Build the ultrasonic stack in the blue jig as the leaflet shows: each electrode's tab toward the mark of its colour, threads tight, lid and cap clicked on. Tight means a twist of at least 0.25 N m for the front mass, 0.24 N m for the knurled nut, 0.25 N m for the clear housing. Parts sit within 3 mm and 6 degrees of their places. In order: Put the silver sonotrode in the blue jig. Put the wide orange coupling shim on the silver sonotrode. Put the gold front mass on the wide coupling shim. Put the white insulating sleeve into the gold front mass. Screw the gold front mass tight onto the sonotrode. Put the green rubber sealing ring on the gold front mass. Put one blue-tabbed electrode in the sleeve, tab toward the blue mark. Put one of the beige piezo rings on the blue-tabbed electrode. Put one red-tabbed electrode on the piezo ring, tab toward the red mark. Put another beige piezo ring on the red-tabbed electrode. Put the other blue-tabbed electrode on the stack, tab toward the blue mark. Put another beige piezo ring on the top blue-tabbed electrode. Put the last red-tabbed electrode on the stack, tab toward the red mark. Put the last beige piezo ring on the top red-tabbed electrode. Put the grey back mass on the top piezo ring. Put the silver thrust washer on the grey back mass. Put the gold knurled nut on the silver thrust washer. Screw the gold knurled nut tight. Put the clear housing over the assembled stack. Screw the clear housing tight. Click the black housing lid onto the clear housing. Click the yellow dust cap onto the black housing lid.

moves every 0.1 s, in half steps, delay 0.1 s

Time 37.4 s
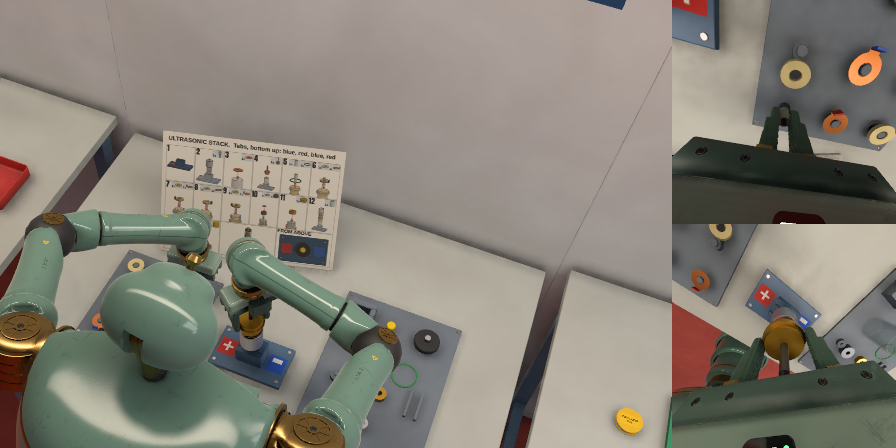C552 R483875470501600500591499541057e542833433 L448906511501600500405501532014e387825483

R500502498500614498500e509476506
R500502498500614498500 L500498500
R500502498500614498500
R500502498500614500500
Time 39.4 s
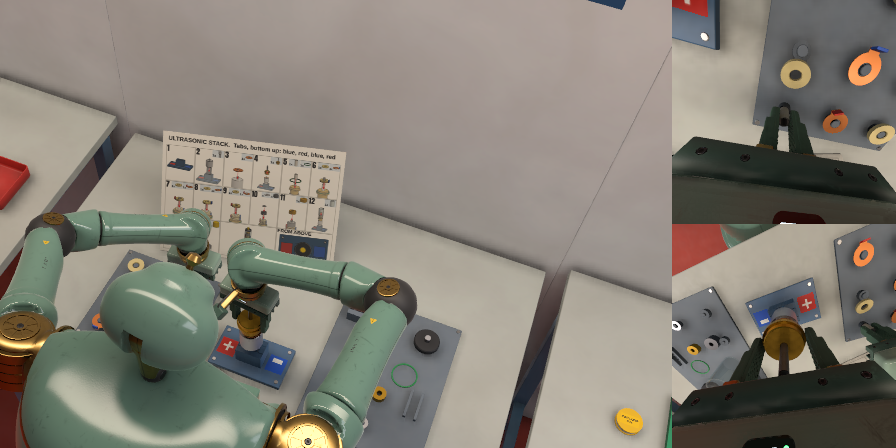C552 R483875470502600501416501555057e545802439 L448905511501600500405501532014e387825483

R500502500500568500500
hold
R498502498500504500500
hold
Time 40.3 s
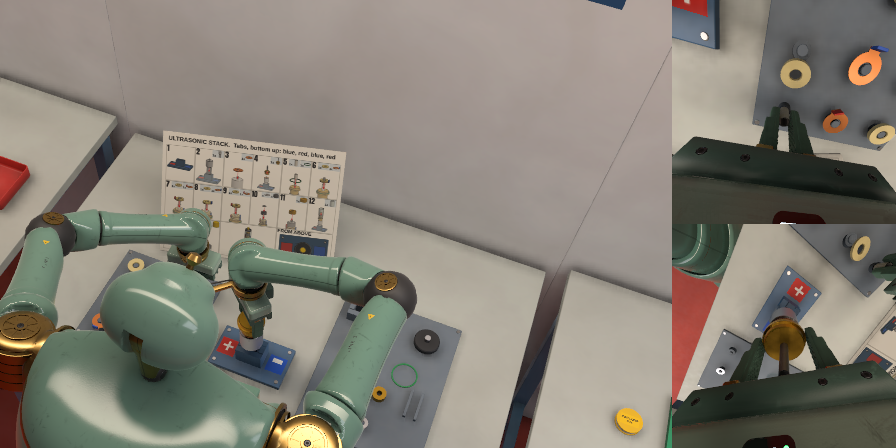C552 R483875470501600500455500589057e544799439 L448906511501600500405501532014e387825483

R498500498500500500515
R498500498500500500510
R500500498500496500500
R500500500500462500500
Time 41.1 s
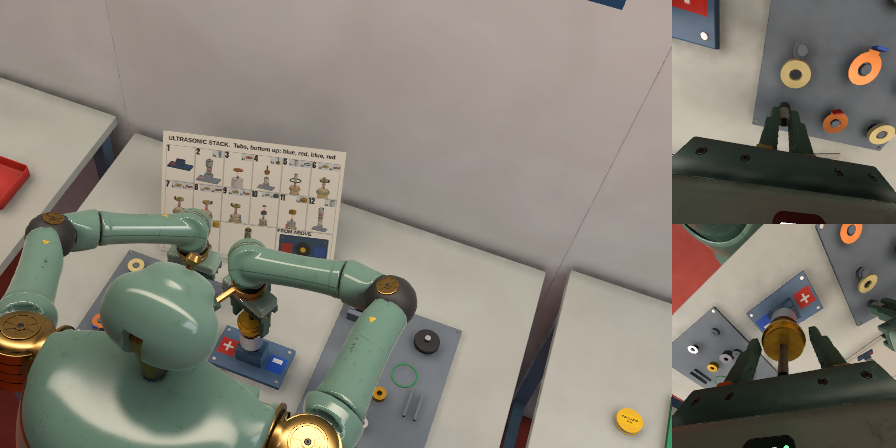C552 R483876470501600500420501559067e545803439 L448906511501600500405501532014e387825483

R498500498500392500500
R498500500500392500500e501534496
R500500500498392500500
R500500500498392500500
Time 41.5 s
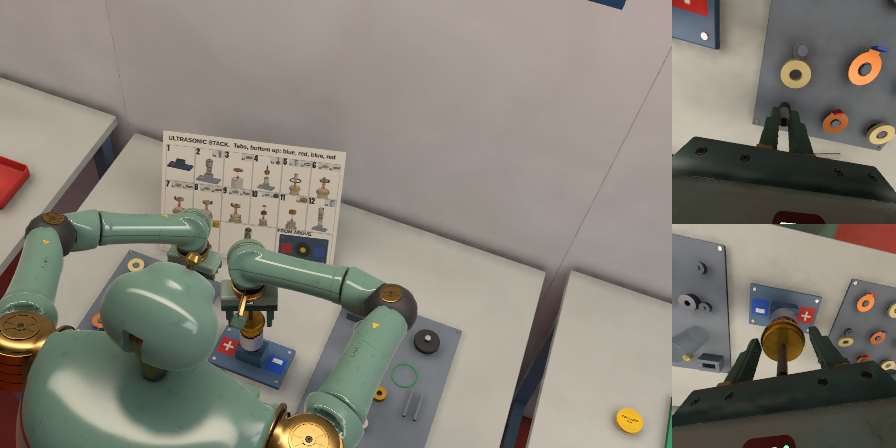C552 R482876470501600501401501485067e546809438 L448905511501600500405501532014e387825483

R500500498500392500500
R500500498500392500500
R500500498500390500500
R500498500500390500500e499532494
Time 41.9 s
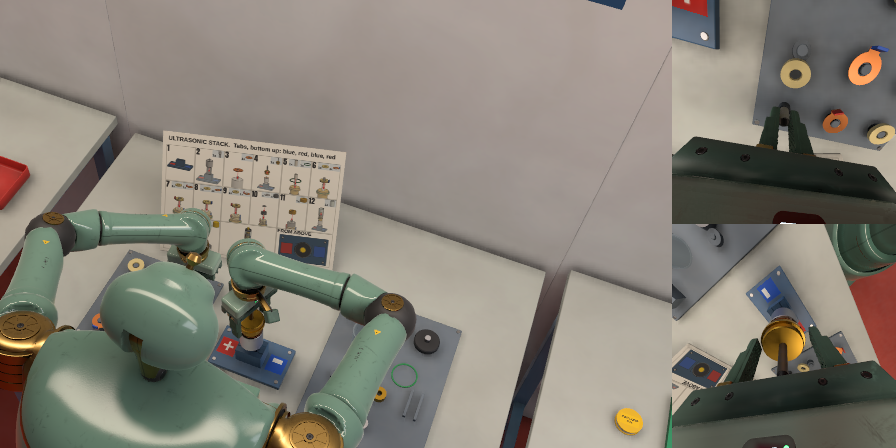C552 R483876470502600500440501420067e546814437 L448906511501600500405501532014e387825483

R500498500500392500500
R500500500500392500500
R498500500500392500500
R498500498500392500500
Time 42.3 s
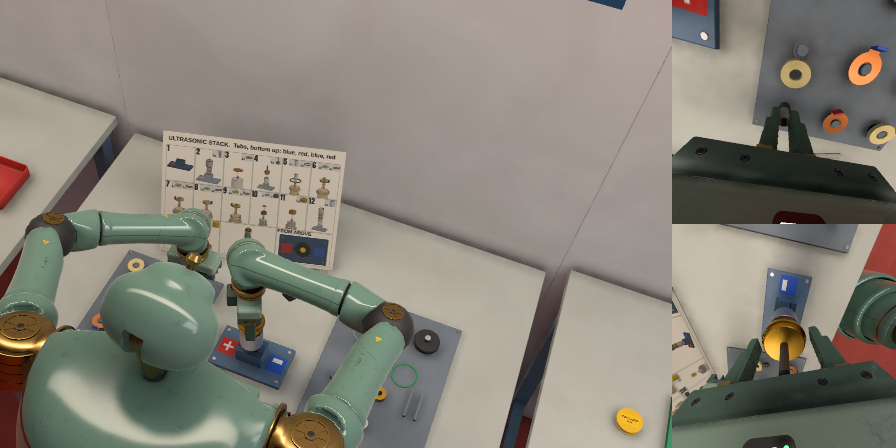C552 R483876470502600500515500401067e546820436 L448906511501600500405501532014e387825483

R500498498500392500500e493530492
R500500500500392500500
R500500500500392500500
R500500498500392500500
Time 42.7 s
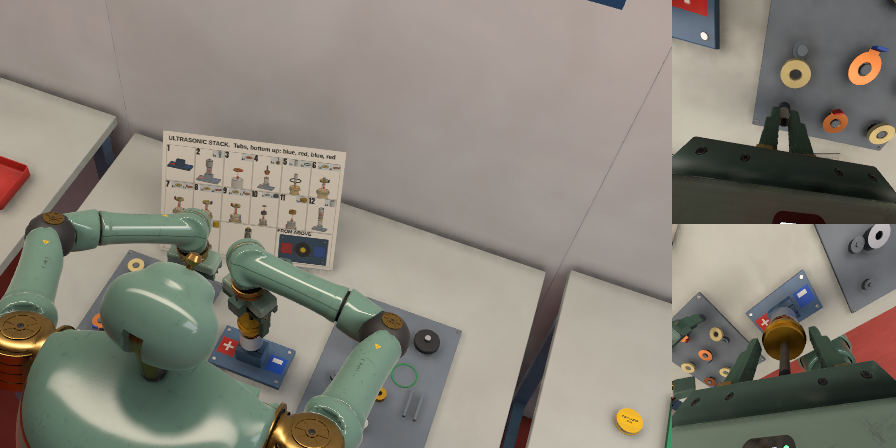C552 R483876470502600500580499440067e545826434 L448905511501600500405501532014e387825483

R500498498500392500500
R500500498498392500500e490530492
R500500500500392500500
R498500500500392500500
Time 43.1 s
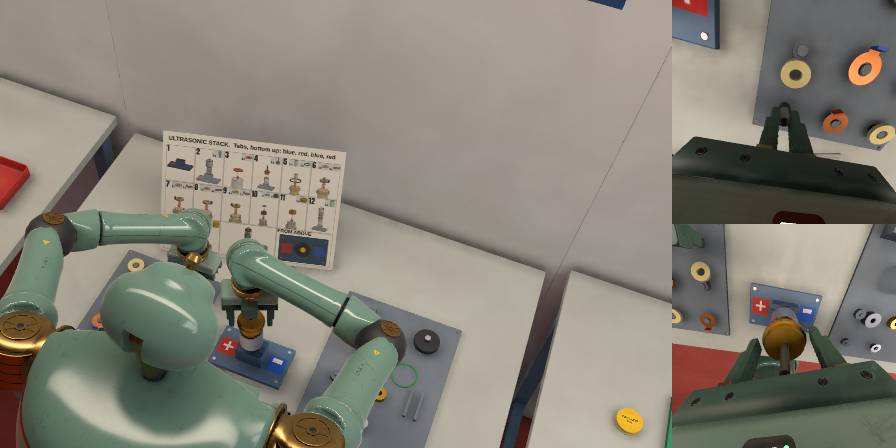C552 R483876470502600500599498514067e543831433 L448905511501600500405501532014e387825483

R498498500500392500500
R500500500500392500500e486530491
R500500500500394500500
R500500498500426500500
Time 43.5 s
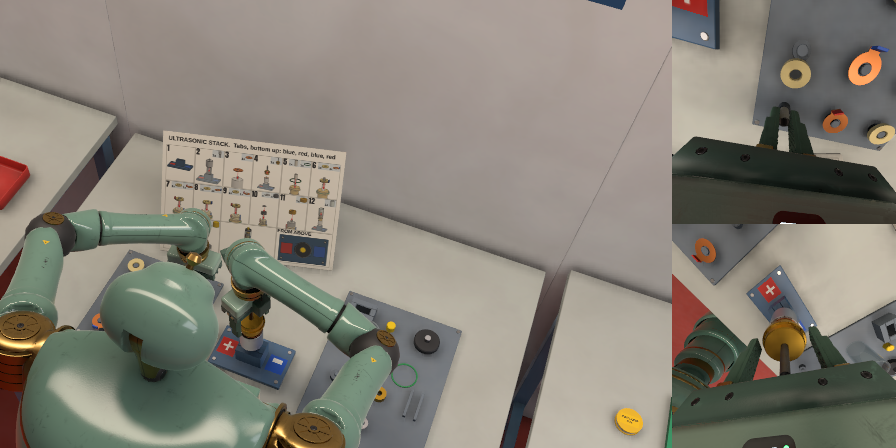C552 R483876470502600500560499580067e541837431 L448906511501600500405501532014e387825483

R500498498500472500484
R500500498500530500500
R500500500500576500500e507484506
R500500500500602500500
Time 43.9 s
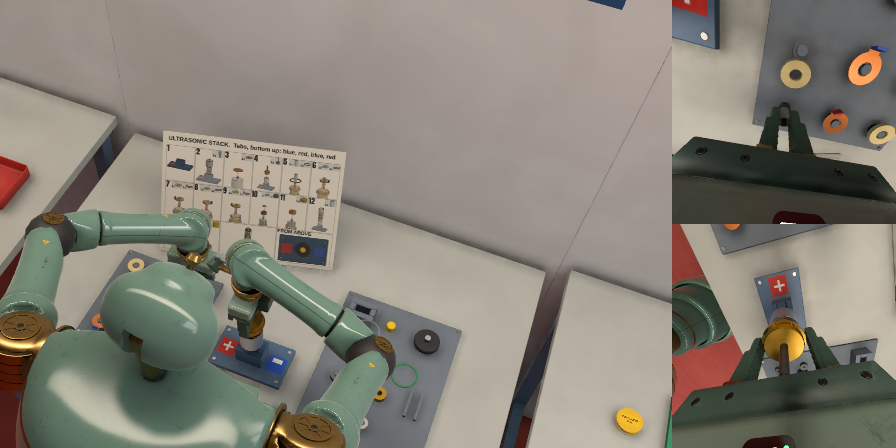C552 R483876470502600501539499592057e540838431 L448906511501600500405501532014e387825483

R500500498500610500500
R498500498500610500500
R498500498500608500500e509476508
R498500498500608500500
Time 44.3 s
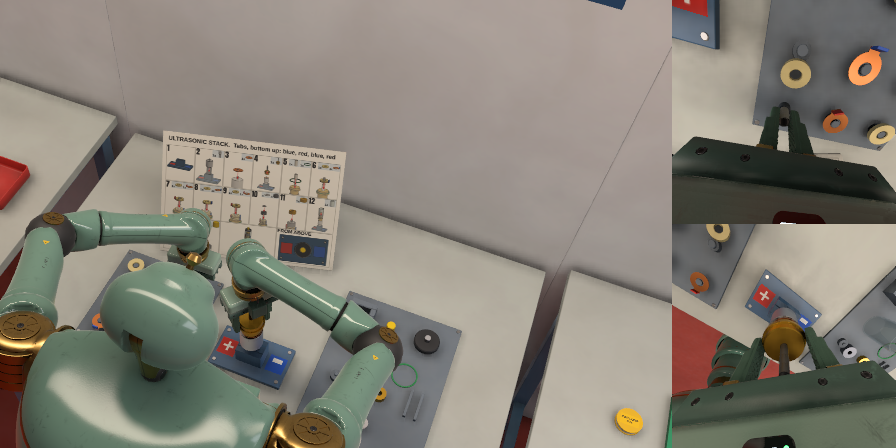C552 R483876470501600500592499539057e543833432 L448906511501600500405501532014e387825483

R498500498500608500500
R498500500500608500500e507476508
R498500500500608500500
R498500500500608500500
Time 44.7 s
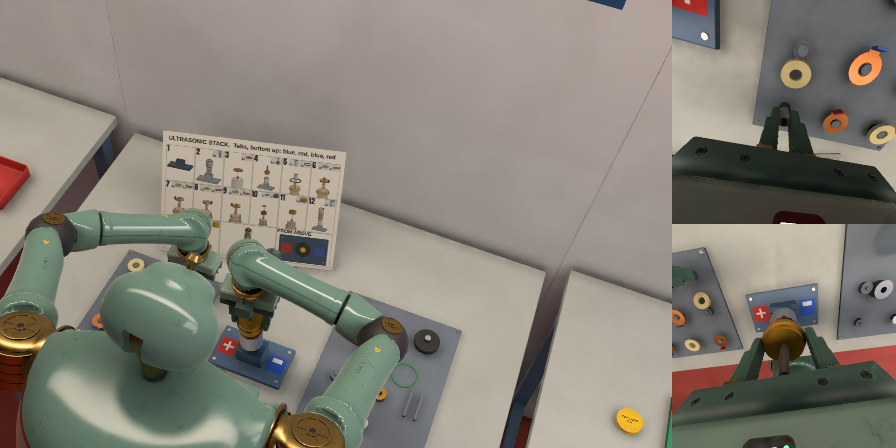C552 R483876470501600500593499463057e544827434 L448906511501600500405501532014e387825483

R498500500500608500500
R500500500500608498500e503478507
R500500498500608498500
R498500498500608500500
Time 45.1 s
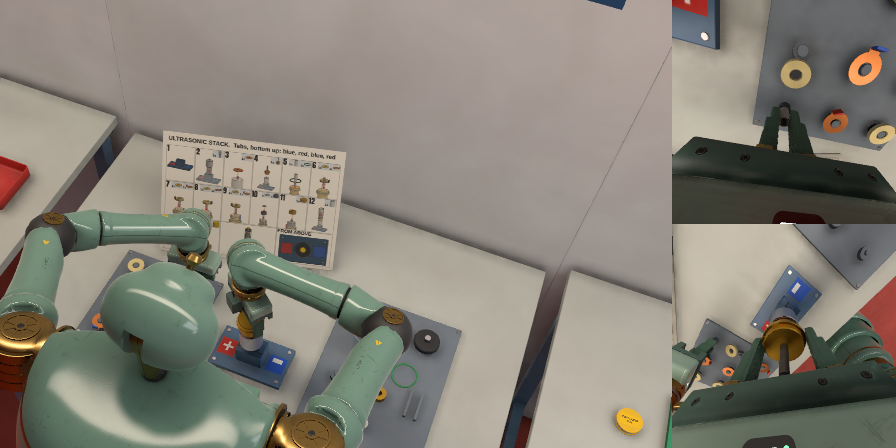C552 R483876470502600500540500409057e545822435 L448906511501600500405501532014e387825483

R498500498500608500500
R498500500500608500500
R498500500500610500500e499478504
R498500500500610500500
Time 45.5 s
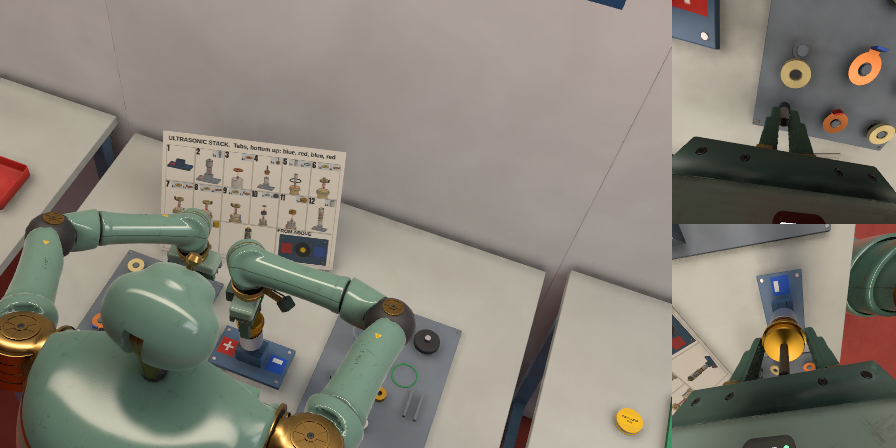C552 R483876470502600501464501407057e546816437 L448905511501600500405501532014e387825483

R498500498500608500500
R500500498500608500500
R500500498500608500500
R500500500500608500500e499480504
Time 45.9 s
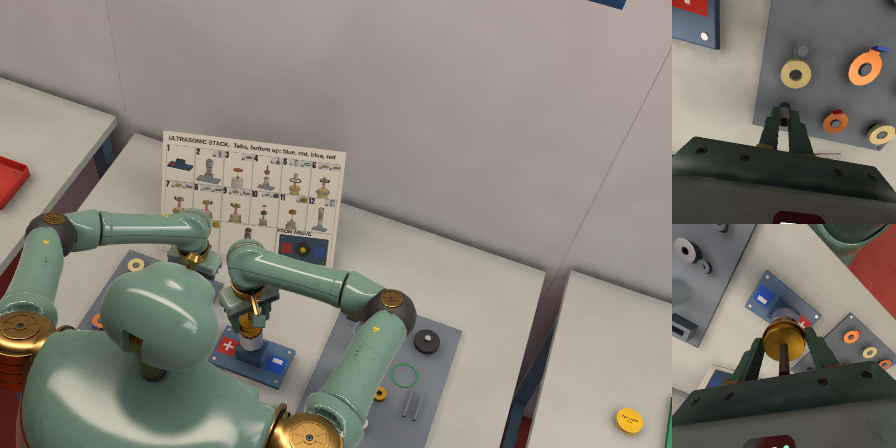C552 R483876470502600500409502460057e546810438 L448906511501600500405501532014e387825483

R498500500500608500500
R498500500502608498500
R498500498502608498500
R500500498500608500500
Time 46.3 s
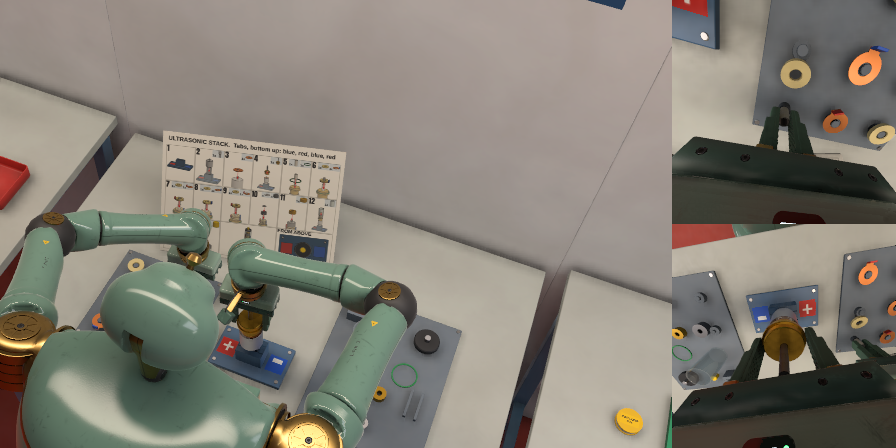C552 R483876470502600500407501536057e545805439 L448905511501600500405501532014e387825483

R500502498500606500500
R500500500500574500500
R500500498
R500500498498506500500
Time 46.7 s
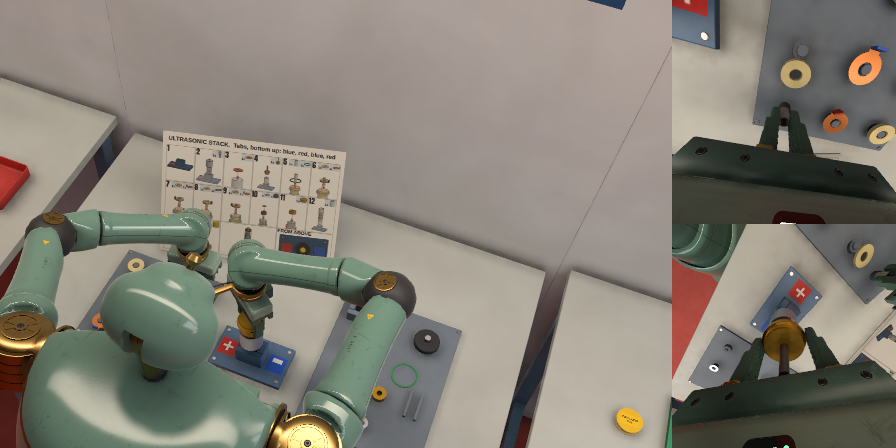C552 R483876470501600501451500587057e544799440 L448905511501600500405501532014e387825483

hold
hold
R500500498500500500515
R500500498500500500510
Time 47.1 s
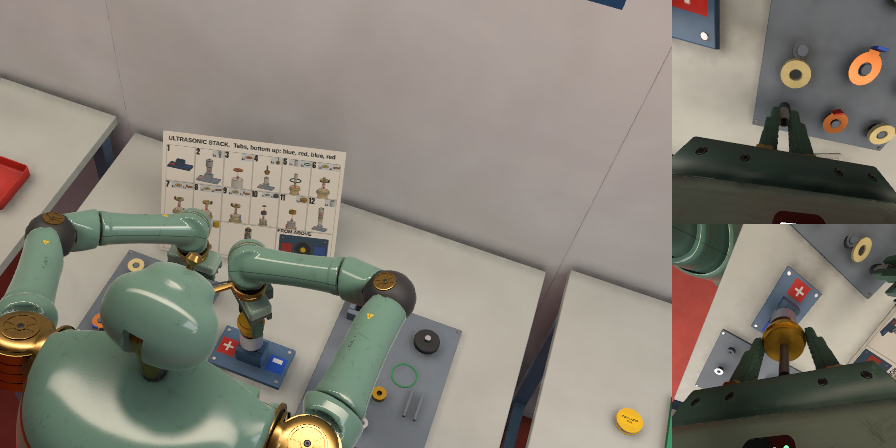C552 R483876470501600501453500588057e544799440 L448906511501600500405501532014e387825483

R500500500498498500500
R500500500498464500500e500516500
R498498500500422500500
R500498498500398500500
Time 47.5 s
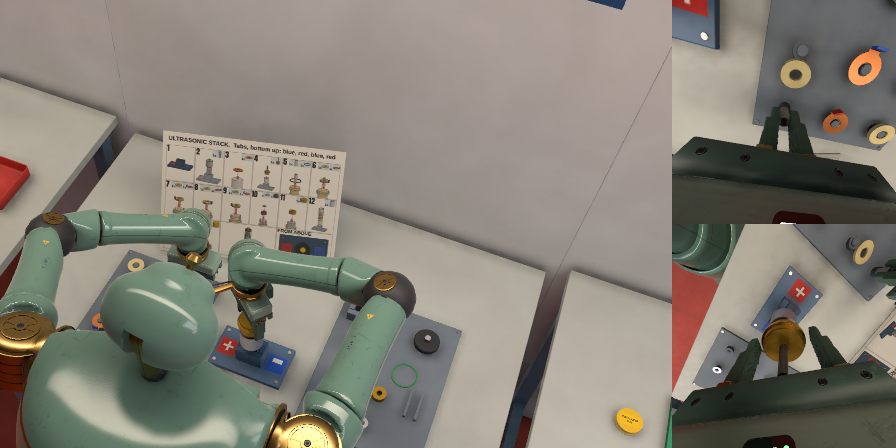C552 R483876470501600500445501584067e544800439 L448905511501600500405501532014e387825483

R500500498500394500500
R500500500500392500500
R498500500500392500500e503534495
R500498500500392500500
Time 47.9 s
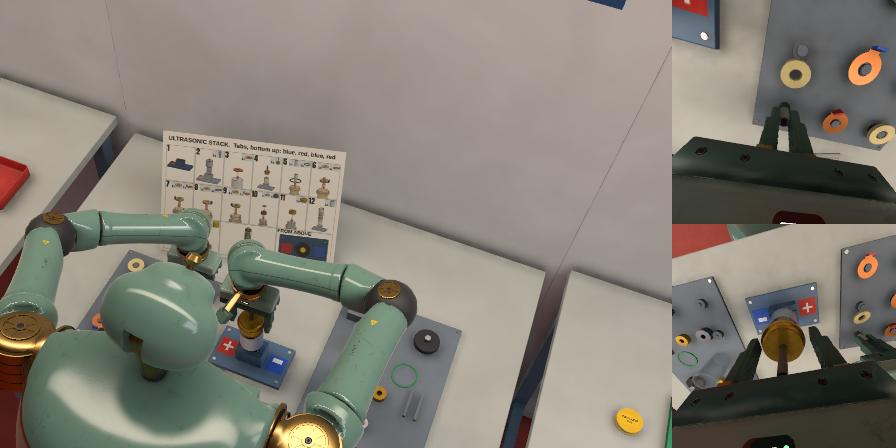C552 R483876470501600500403501524067e545806439 L448906511501600500405501532014e387825483

R500500498500392500500
R500500500500392500500
R500500500498392500500
R500498500498392500500
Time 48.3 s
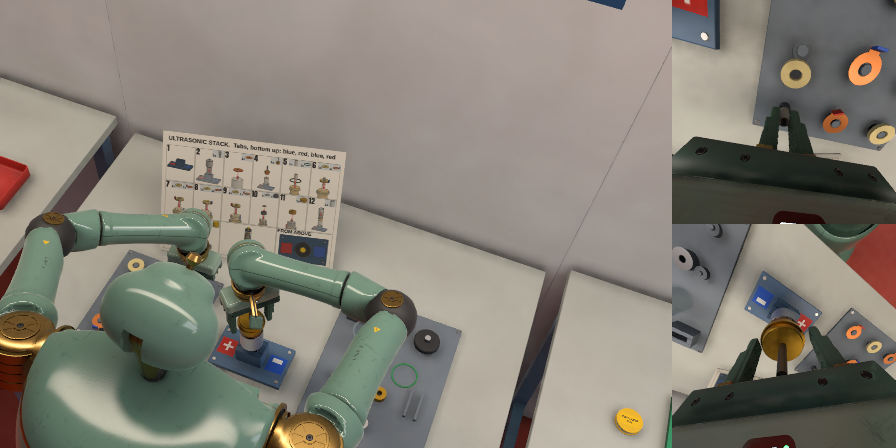C552 R483876470501600501414501448067e546812437 L448906511501600500405501532014e387825483

R498500498500392500500e499532494
R500500498500392500500
R500500498500392500500
R500498500500392500500
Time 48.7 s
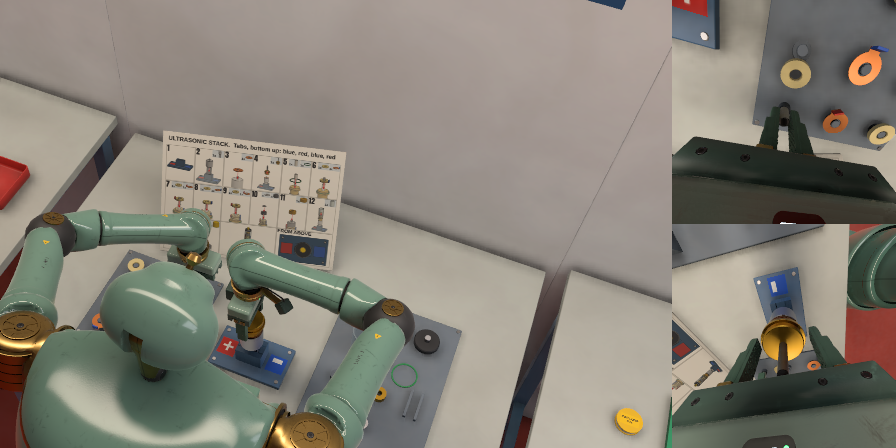C552 R483876470502600500476500403067e546818436 L448906511501600500405501532014e387825483

R500500500500392500500
R500500500500392500500e495530493
R498500498500392500500
R498498498500392500500
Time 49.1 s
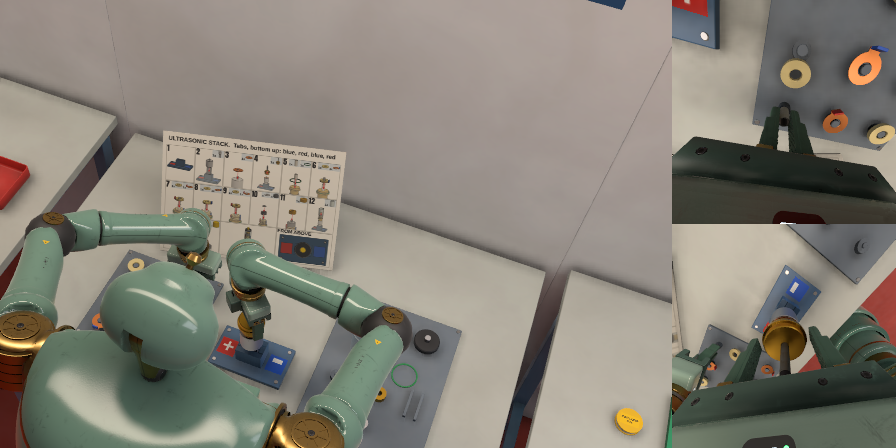C552 R483876470502600500551499414067e545823435 L448905511501600500405501532014e387825483

R500498500500392500500
R500500500500392500500e493530492
R500500500500392500500
R500500498498392500500
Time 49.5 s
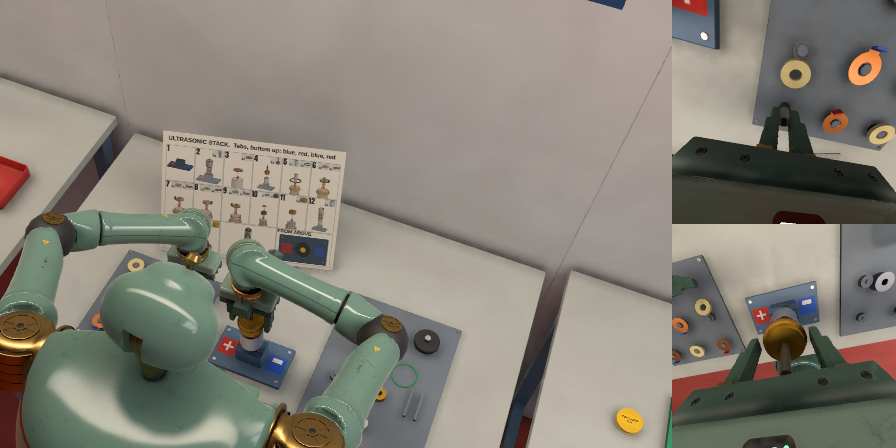C552 R483876470502600501597498475067e544828434 L448906511501600500405501532014e387825483

R500498498500392500500e490528492
R498500500500392502500
R498500500500392500500
R500500500500392500500e486528491
